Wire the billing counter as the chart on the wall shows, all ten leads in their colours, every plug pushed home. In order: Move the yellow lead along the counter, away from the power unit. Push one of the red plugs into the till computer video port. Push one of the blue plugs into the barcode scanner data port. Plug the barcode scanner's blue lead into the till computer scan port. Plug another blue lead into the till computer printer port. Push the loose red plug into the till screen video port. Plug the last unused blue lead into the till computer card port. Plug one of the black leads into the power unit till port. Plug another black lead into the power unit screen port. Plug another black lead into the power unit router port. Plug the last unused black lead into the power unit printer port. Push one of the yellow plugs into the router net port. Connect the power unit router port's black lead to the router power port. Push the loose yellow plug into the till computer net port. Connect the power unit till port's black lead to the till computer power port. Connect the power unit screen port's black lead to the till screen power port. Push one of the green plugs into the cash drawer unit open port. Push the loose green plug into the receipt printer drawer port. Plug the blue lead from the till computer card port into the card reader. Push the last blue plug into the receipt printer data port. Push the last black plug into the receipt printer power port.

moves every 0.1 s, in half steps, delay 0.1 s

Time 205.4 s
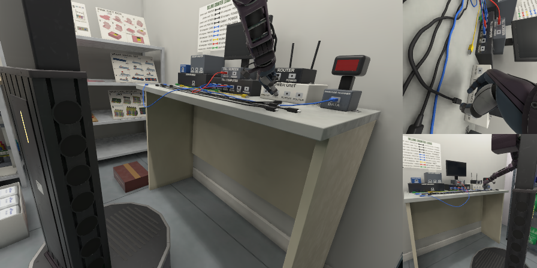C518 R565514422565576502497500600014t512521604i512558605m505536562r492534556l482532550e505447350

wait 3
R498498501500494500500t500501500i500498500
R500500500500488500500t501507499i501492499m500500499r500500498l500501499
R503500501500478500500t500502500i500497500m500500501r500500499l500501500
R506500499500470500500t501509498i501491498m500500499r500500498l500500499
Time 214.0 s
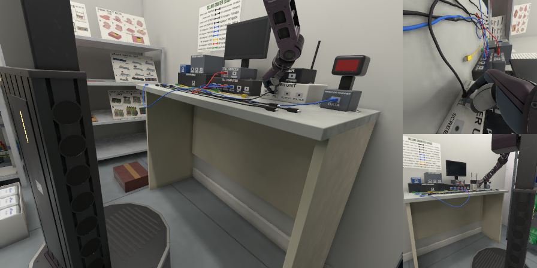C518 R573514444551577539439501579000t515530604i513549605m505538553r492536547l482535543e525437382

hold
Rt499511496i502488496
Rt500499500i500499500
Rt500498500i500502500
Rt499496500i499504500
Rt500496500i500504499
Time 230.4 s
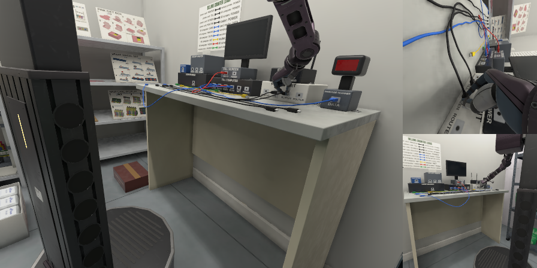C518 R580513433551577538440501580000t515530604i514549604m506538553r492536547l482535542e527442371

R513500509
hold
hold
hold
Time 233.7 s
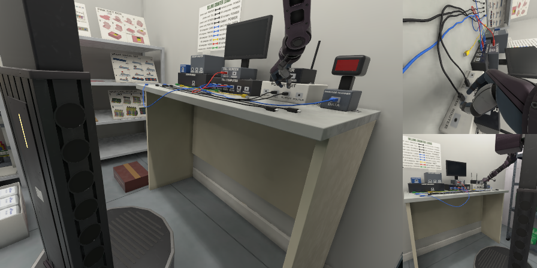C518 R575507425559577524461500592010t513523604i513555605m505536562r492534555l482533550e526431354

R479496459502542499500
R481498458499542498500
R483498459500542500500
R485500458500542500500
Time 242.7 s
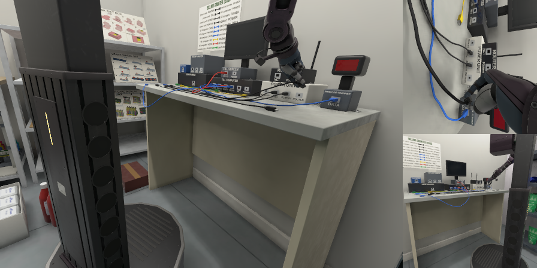C518 R576505405563577489516500599000t500532602i515543604m505538553r491536547l482535542e528422345

R489508518500460500500
R493508519500460500500
R500508520500460500500
R507508519500460500500
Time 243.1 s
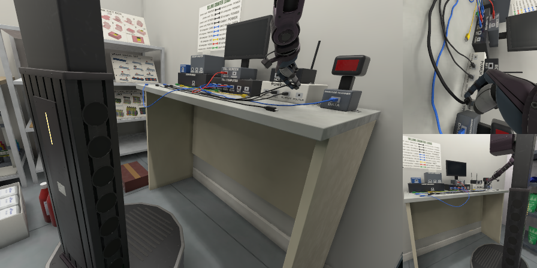C518 R575507409564577504493500600000t500531602i515543604m505538553r491536547l482535542e526425343

R509508520500460500500
R509508520500460500500
R510508522500460500500
R510508522500460500500
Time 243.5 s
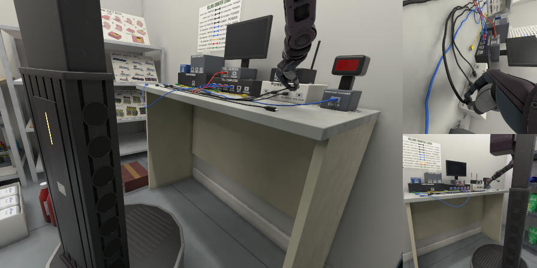C518 R577509413560577523463501593000t500531602i515543604m505538553r491536547l482535542e522436345

R510508522500462500500e505542535
R510510522500464500500e511540541
R517514523500474500500e514536549
R523516525498484501500
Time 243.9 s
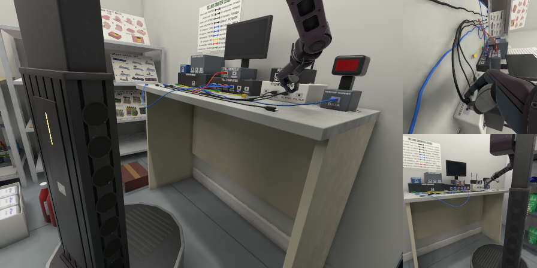C518 R579511417553576536444500583000t500531602i515543604m505538553r491536547l482535542e523442350

R521514521
R514508516500498500500
R508504507
hold
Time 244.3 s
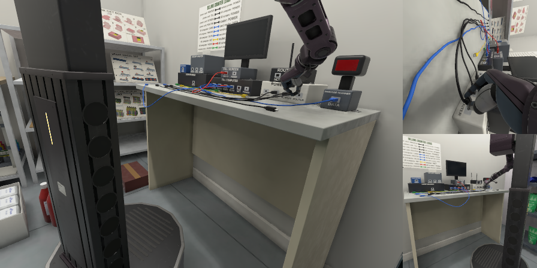C518 R583514421551577539440500580000t500531602i515543604m505538553r491536547l482535542e526447359

hold
hold
hold
hold
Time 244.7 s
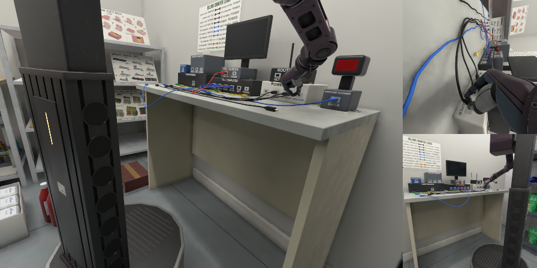C518 R583514421551577538440500580000t500531602i515543604m505538553r491536547l482535542e526447359

hold
Rt513513497i502489496
Rt513511498i501492497
Rt512509498i500493497
Rt508508499i498493497
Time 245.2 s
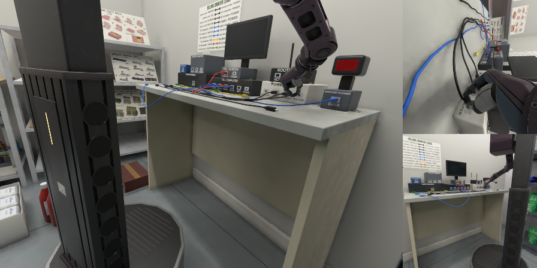C518 R583514421551577538440500580000t505530603i515546605m505538553r491536547l482535542e526447359

Rt506507499
Rt504508498i501492497r500500501l500500501
Rt503508498m500500501
Rt503508498i501493498
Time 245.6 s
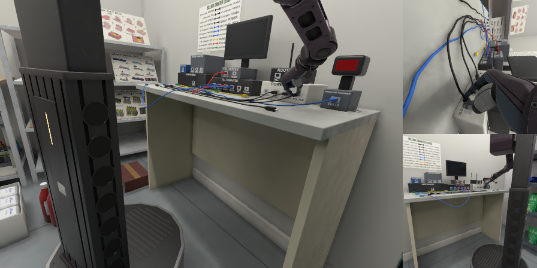C518 R583514421551577538440500580001t507528604i514547605m505538553r491536547l481535543e526447359

Rt503507498i500494498m500500502r500499501l501499501
Rr500499502l501499502
Rt504506499i501494498m500499502
Rt504506499m500499502r500500502
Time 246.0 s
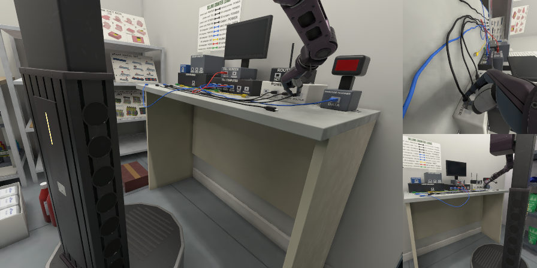C518 R583514421551577538440500580002t507528604i513547606m505537555r492535549l482534545e526447359

Ri501495498l500500501
Rt503506499m500500502
hold
R492498497r500499501
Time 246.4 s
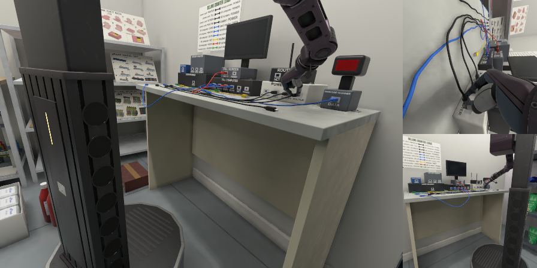C518 R583514421551577538440500580002t508528605i514548605m505537557r492535550l482534546e526447359

R486496493l501500501
R482494489500508500500
R478496486500518500500
R481498487500528500500
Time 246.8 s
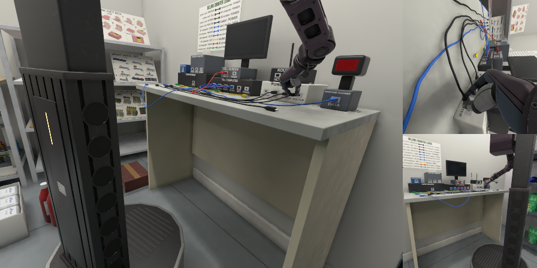C518 R581513419553577537442500582002t508528605i514548605m505537557r492534551l482534546e525446356

R486500489500534500500
R489500492500538500500
R490502493499540498500
R490502493499540498500
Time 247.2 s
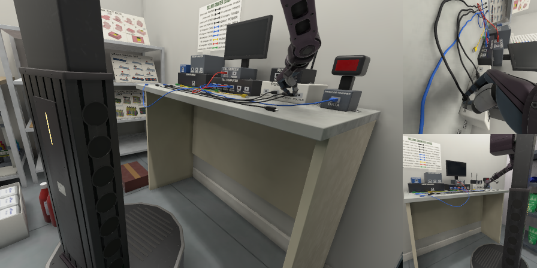C518 R579513417560577523463500593002t508528605i514548605m505537557r492534551l482534547e522442349

R491502495500540500500
R491500495500540500500
R491500495502540499500
R492500493500540500500
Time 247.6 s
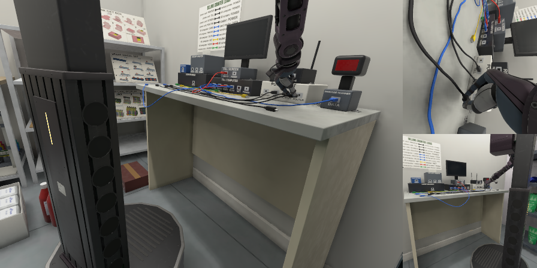C518 R577514415564577507489500599002t508528605i514548605m505537557r492534551l482534547e526434348

R492502493500538500500
R494506492499534498500
R493512494499530498500
R495520498498520501500
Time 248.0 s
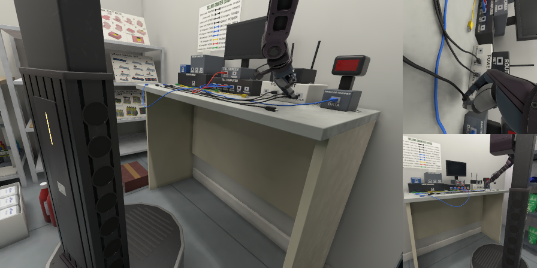C518 R576515412564576491514500599002t508528605i514548605m505537557r492534551l482534547e529431351

R496526500498510501500
R498526501
R498520501
hold
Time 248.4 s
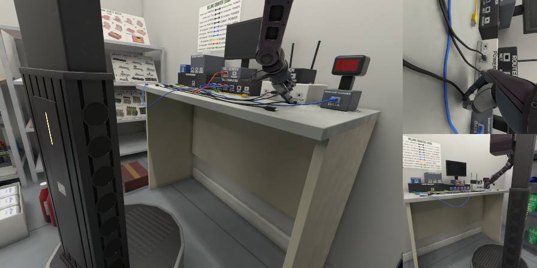C518 R576520412563577486521501598002t508528605i514548605m505537557r492534551l482534547e527437352

hold
hold
Rt502504499i500496499
Rt501501500i500499500
Rt500499500i500501500
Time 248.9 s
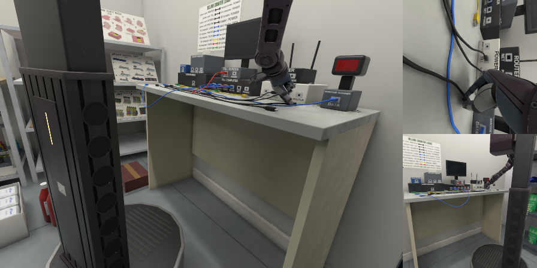C518 R576520412563577486521501598002t508528605i514548605m505537557r492534551l482534547e527438352

Rt500497500i500503500
Rt500495500i500505500
Rt502492500i499510500m500500502r500500502l500500501
Rt503495500i499507500m500499503r500499502
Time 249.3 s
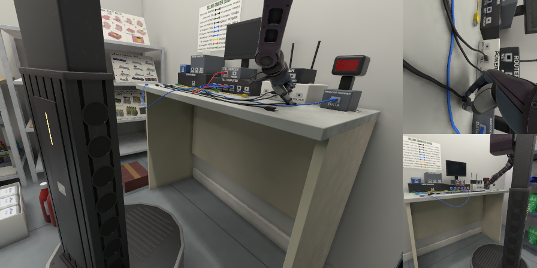C518 R576520412563577486521501598007t508525605i514550605m505537558r492534551l482534547e527437352

Rt503498500m500499503r500499502l500500501
Rt503501500m500500502r500500502l500500501
Rm500500502r500500502l500500501
Rl500500501
R499494503m500500501
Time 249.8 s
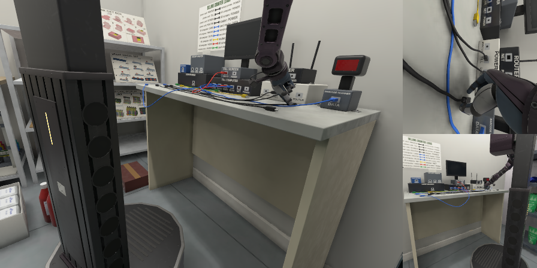C518 R576520412563577486521501598013t512521605i513557606m505536562r492534555l482534548e527437352

R498486501500498500500
R498478501500492500500l500499501
R497474499500484500500e513466494
R496476500502476499500e509466491
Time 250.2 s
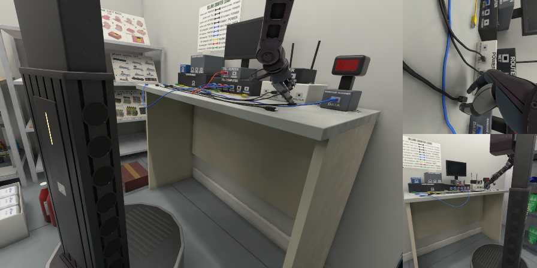C518 R576517412563577489516501599013t512521605i513558606m505536562r492533555l482533549e529433351

R495482498500470500500
R495488498500472500500
R496492497500480500500
R497496499500490500500
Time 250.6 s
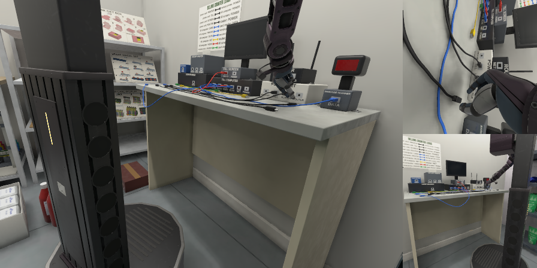C518 R575514412564577501498500600013t512521605i513558606m505536562r492533555l482533550e529429349

hold
hold
hold
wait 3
R499500503500494500500
